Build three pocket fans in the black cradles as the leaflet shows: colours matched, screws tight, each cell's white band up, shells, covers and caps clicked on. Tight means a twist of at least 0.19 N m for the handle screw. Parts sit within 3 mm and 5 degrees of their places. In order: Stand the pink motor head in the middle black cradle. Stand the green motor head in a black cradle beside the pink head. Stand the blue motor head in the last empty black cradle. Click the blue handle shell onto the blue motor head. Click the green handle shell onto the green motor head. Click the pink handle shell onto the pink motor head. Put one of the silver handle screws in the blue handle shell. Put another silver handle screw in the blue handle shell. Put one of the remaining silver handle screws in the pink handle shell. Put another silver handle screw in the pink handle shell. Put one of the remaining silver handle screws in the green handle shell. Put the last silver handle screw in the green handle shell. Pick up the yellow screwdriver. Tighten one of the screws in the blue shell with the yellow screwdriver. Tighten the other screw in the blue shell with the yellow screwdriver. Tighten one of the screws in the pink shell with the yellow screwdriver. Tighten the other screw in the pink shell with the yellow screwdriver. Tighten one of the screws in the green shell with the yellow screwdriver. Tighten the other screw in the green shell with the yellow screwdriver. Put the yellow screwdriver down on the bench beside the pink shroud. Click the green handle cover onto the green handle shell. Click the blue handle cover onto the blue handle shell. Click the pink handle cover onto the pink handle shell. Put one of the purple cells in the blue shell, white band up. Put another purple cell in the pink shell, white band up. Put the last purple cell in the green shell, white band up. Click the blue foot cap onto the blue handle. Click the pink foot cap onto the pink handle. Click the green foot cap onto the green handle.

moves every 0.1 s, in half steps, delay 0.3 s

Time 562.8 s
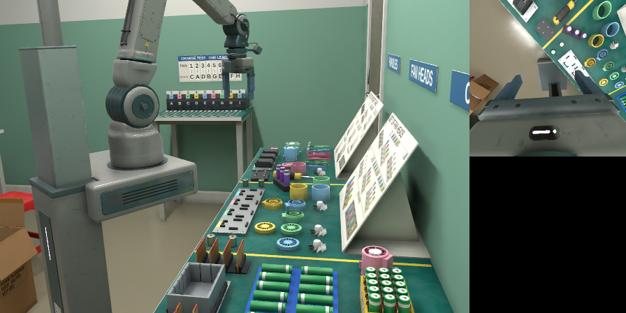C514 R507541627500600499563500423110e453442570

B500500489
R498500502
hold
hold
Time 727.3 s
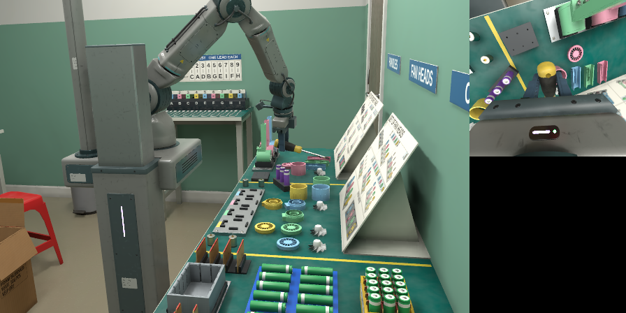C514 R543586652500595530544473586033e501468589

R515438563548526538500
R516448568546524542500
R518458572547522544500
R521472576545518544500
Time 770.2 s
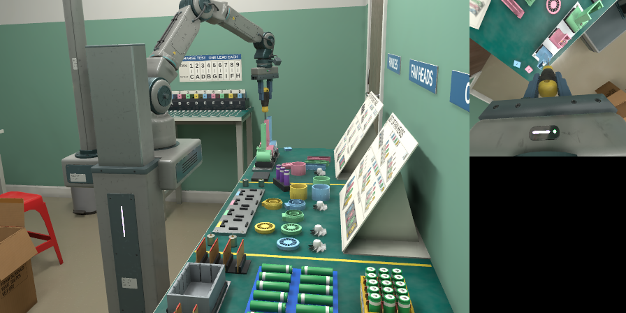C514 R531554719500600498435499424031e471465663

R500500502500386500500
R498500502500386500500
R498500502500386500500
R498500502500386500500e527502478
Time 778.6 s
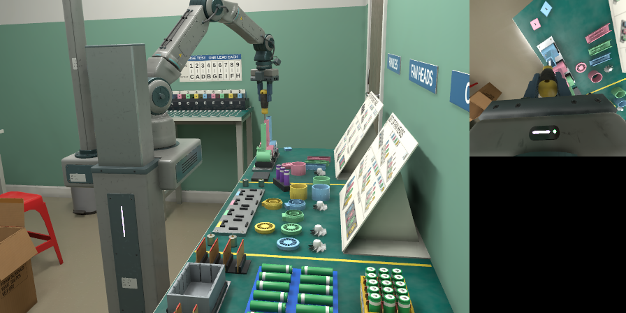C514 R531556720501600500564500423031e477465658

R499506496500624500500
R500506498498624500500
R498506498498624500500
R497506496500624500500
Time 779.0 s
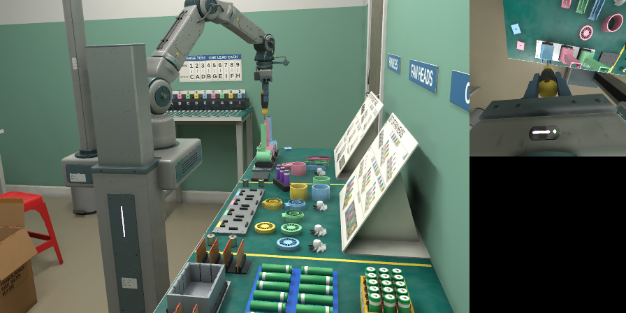C514 R532556719500600499482499402031e473466662

R495506497500624498500
R496506499498624498500
R496506501498624500500
R496506501500624500500e481510521
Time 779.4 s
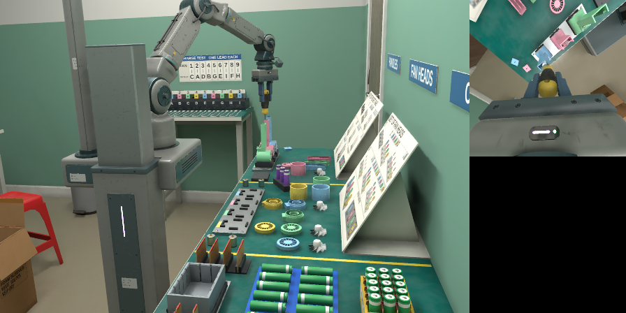C514 R531556718500600499413499451031e468467667

R496506501500624500500
R496506503500616500500
R496506503498574500500
R498506502498530498500
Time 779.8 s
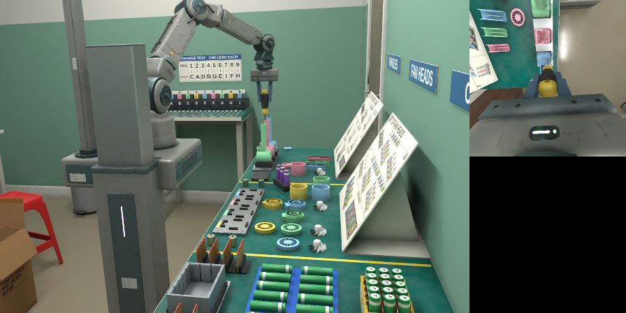C514 R530556718499600499407500536031e463468671

hold
hold
R502496500
R502488500500494500500
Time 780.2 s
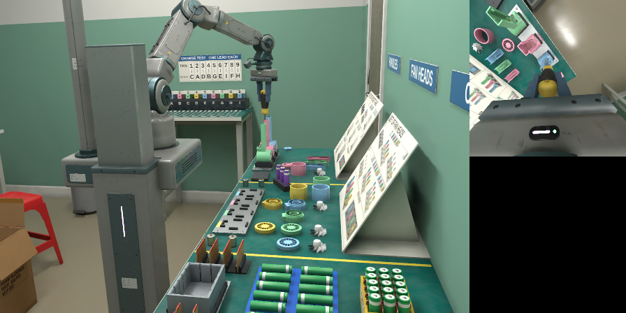C514 R530556718499600498430501572031e461470673

R502488498500456500500
R502492498500412502500
R504496497500390502500
R506500499502386500500
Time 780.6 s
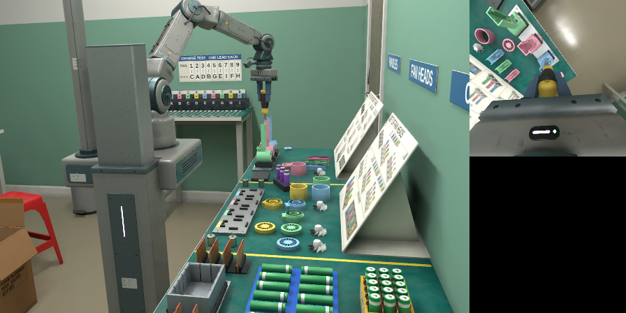C514 R530555718499600498427501568031e461469672

R504500501502386500500
R502498502500386500500
R502500502500386500500
R502500502500386502500
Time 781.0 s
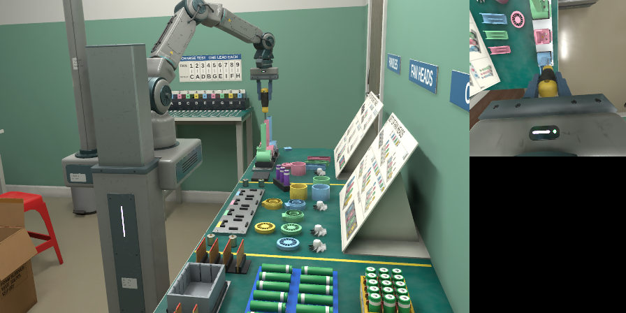C514 R531555718500600498400500497031e466467668

R502498502500386502500
R503498504500386500500
R501500504500384500500
R501500504500384500500
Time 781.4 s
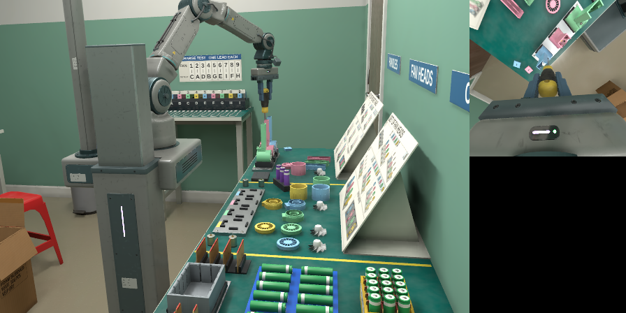C514 R531555718500600498434499425031e470466664

R501500504500386500500
R498500502500386500500
R496500503500386502500e527498476
R496500503500386502500
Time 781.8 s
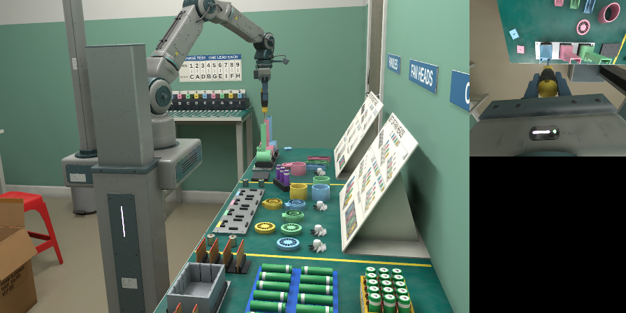C514 R532555719501600499512499401031e475465660

R498500500500386500500
R496502501500384500500
R494500501500386500500
R496500501500386500500
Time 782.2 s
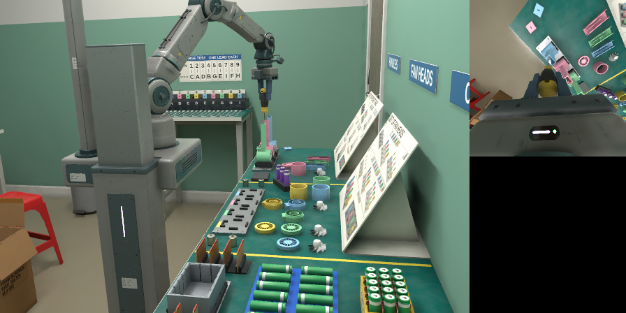C514 R531555720500600500581500441031e480465656

R496500499500386500500
R496500499500386500500
R498498498500386500500
R499500496500392500500
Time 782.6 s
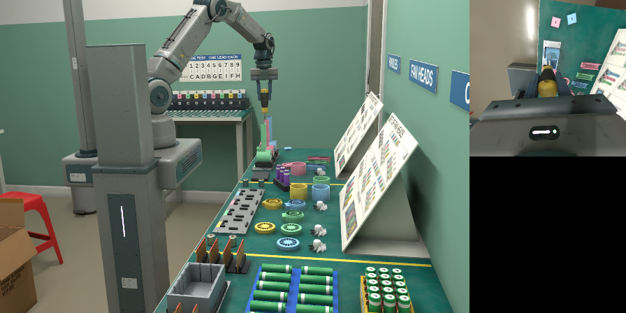C514 R530555720500600500598500520031e484465652

R500506498500430502500
R498510498500476502500
R500510500500514500500
R500506500500540500500
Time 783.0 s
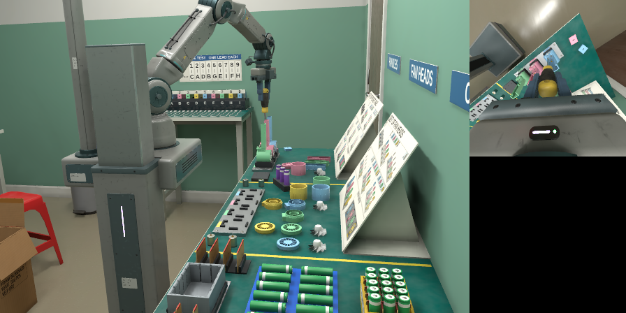C514 R530555720500600500555501583031e488466649

R500504502500574500500
R503504504500604500500
R503504504498618500500e480498519
R502504502500622500500
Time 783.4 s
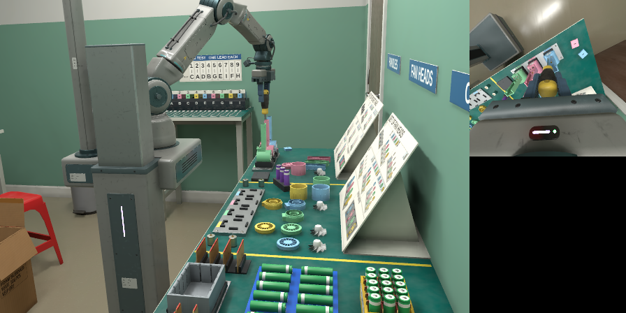C514 R530557720499600500567500574031e487466650

R504504499500624500500
R504504499500624500500
R504504499498624500500
R504506499498626500500
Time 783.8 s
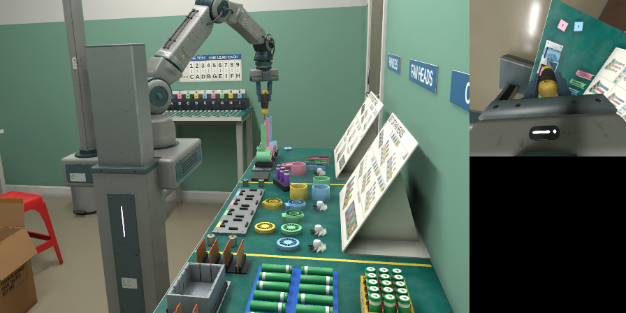C514 R531557720500600500600500501031e482465654

R504506497500626500500
R502506498500624500500
R502506498500624500500
R502506498498624500500
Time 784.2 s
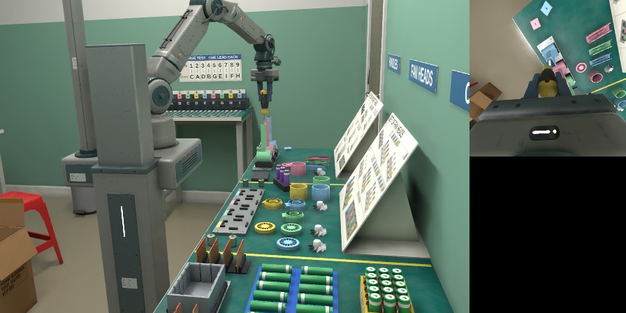C514 R531557720500600500564500423031e477465659

R499506496498624500500
R499506496500624498500
R497506496500624498500
R498506498498624500500
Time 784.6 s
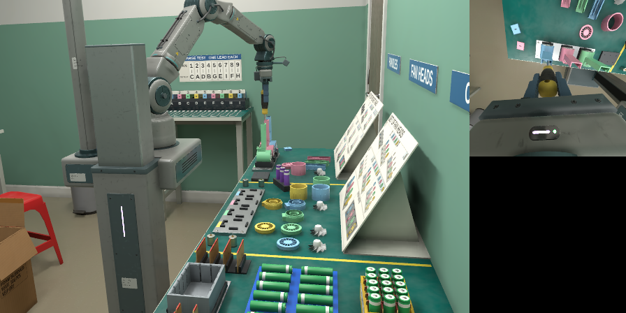C514 R532557719500600499482499402031e472466663

R498506498498624500500
R496506499500624498500e478508519
R496506499500624498500
R496506501500624500500
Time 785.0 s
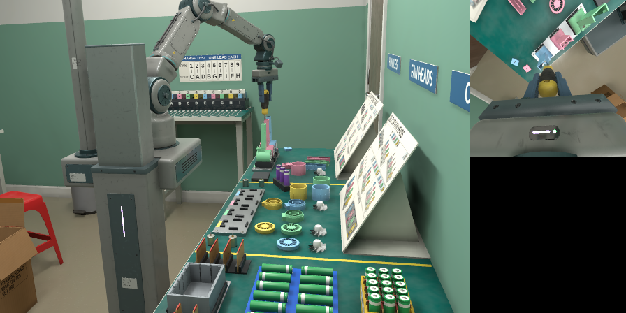C514 R531557718499600498413499451031e467467668

R496506503500624500500
R496506503498616498500
R496506503500576498500
R500506500500532500500
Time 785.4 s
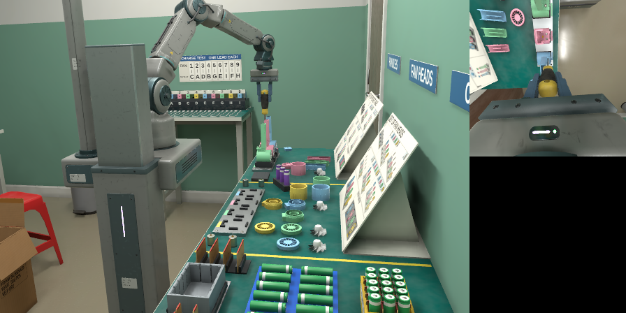C514 R531557718499600499407499536031e463469671

hold
hold
R500496502
R500488502500494498500
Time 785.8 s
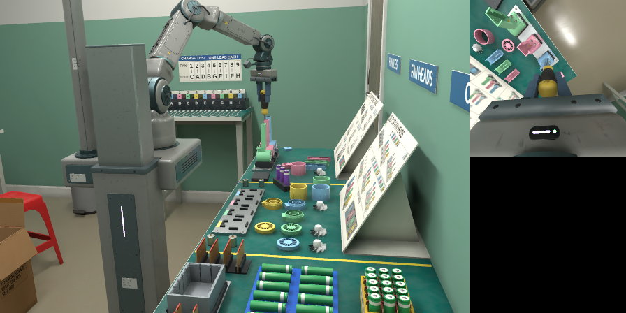C514 R530557718499600499431500572031e461470673

R502488500500456500500
R502492498500412500500
R504498497500390500500
R504500499500386500500
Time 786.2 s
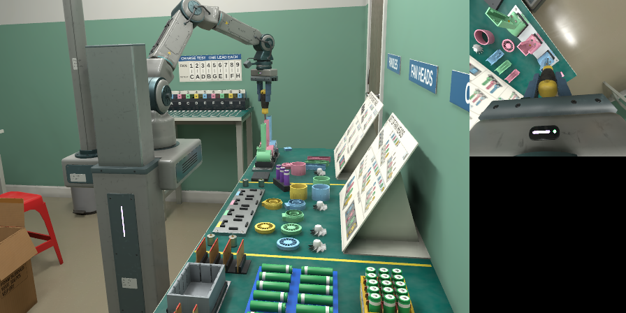C514 R530555718500600499428501569031e461469672

R502498500500386502500
R504498501500386502500
R504500501502386500500
R503500504502386500500
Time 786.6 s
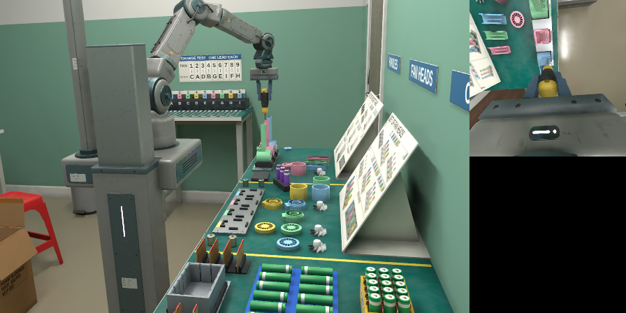C514 R531555718500600498400500498031e465467668

R502498502500384500500
R503498504500384500500
R501500504500386500500
R499500504500386500500
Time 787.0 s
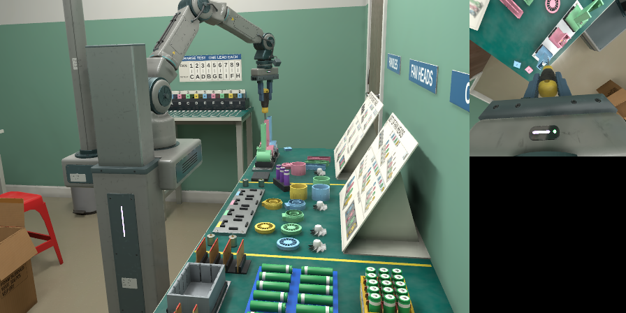C514 R531555719500600499434499425031e470466664

R499500504500386500500
R501500504500386500500
R498500502500386500500
R496500501500386500500e527500478
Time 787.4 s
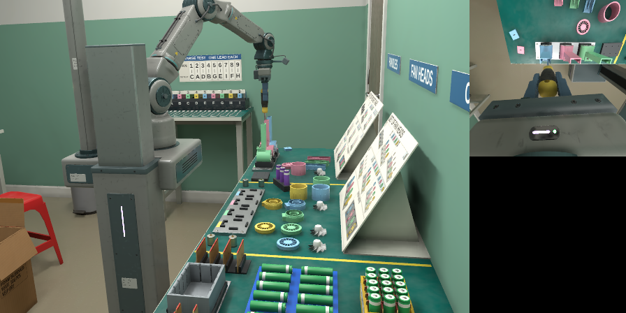C514 R532555719501600499511499401031e474465660

R496500501500386500500
R498500500500384500500
R496500501500384500500
R496500501498386500500
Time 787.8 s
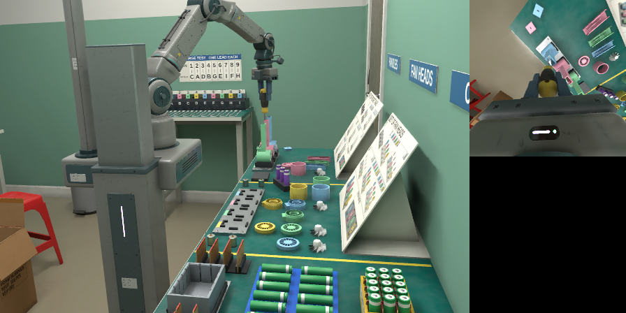C514 R531555720501600500580499440031e479465656

R496500499500386500500
R498500498500386500500
R497500496500386500500
R498500498500394500500
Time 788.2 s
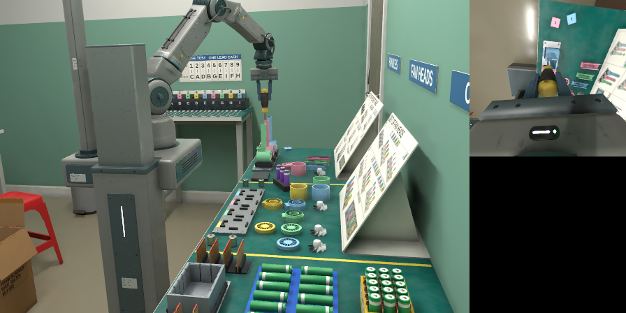C514 R530555720500600500598500519031e484466652

R498506498500432500500
R498510498
R498510500500512500500
R500506502500538500500
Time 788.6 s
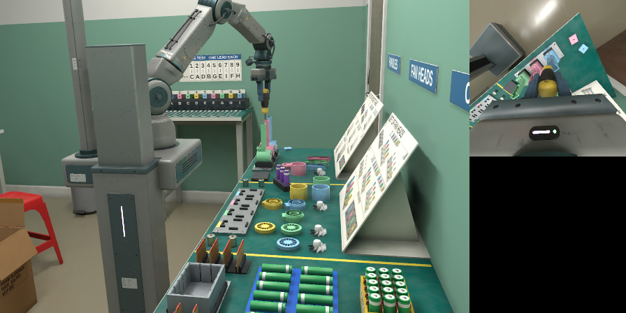C514 R530556720500600500557501582031e488466649

R502504502500574500500
R502504502500604500500
R502504502500620500500
R504504501500624500500
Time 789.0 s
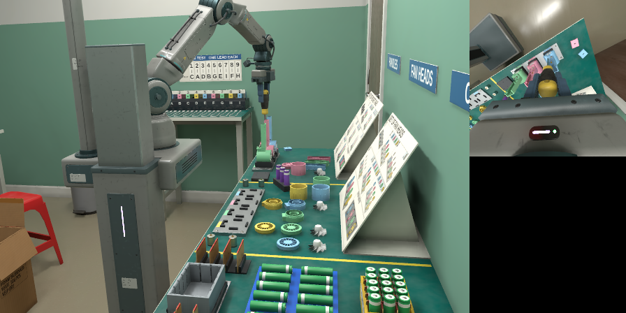C514 R530557720500600500567500574031e486466651

R504506501500626500500
R504506501498626500500e483500521
R504506499498624500500
R504506497500624500500
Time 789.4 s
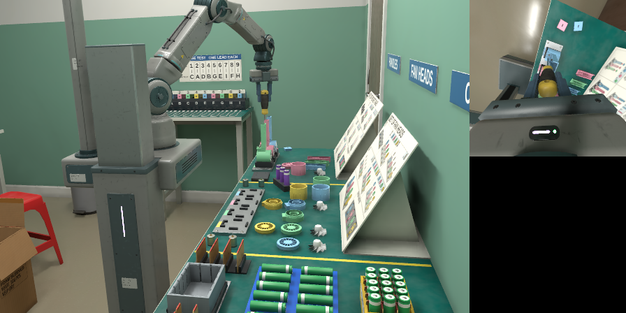C514 R530557720500600500600500500031e481465655

R503506495500624500500
R502506498500624500500
R502506498498624500500
R502506498498626500500
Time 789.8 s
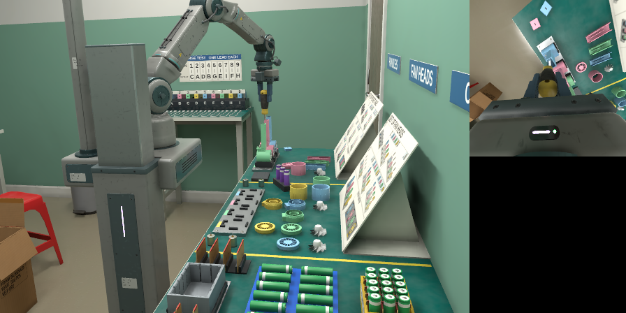C514 R531557720500600500563500423031e477465659

R499506496500626500500
R499506496500624498500
R497506496500624498500
R498506498498624500500
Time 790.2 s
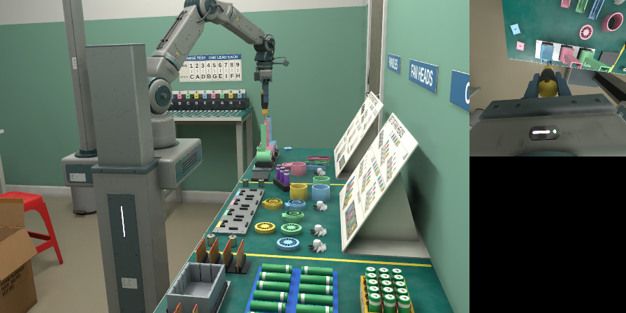C514 R532557719500600499481499402031e472466663

R498506498500624500500
R496506499500624500500
R496506499500626498500
R496506501498626498500
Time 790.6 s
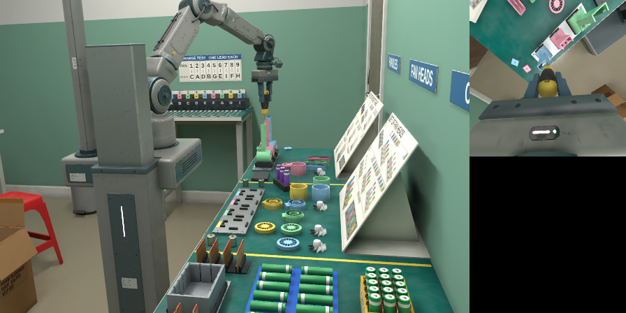C514 R531557718500600498413499452031e467467668

R496506503498624500500
R496504503500616500500
R496496503500576498500
R498490502500524498500
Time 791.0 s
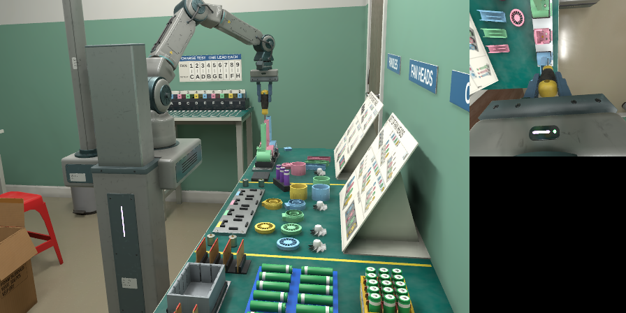C514 R530557718499600498407500537031e462469672

R502488500500460500500
R504490497500412502500
R504496497500388500500
R504500499500384500500
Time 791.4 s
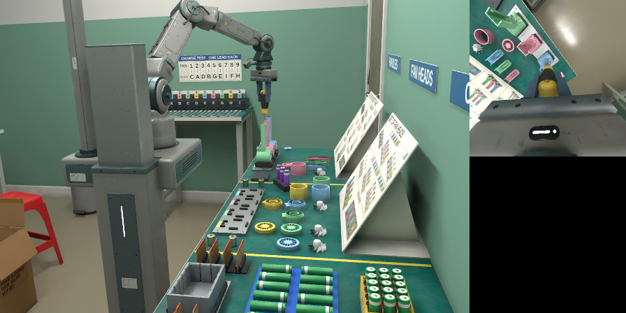C514 R530556718500600498428501569031e460469673

R504500499500382500500
R504500501500382502500
R504498501500382502500
R503500504502384500500
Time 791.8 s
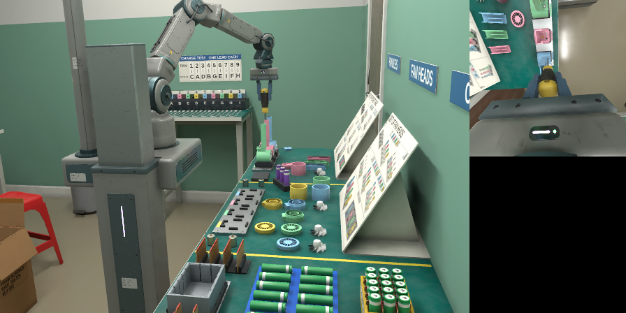C514 R531555718500600498400500497031e465467669

R501500504502384500500
R501500504500382500500e527496476
R503498504500382500500
R500500502500382500500
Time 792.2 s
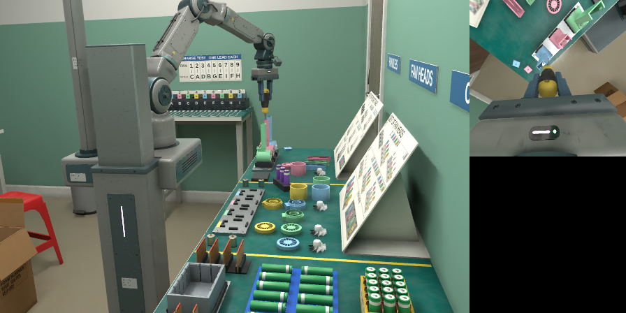C514 R531555719501600499436499423031e470466665

R498500502500382502500
R497500505500382502500
R499500504500382500500
R496502503500390500500
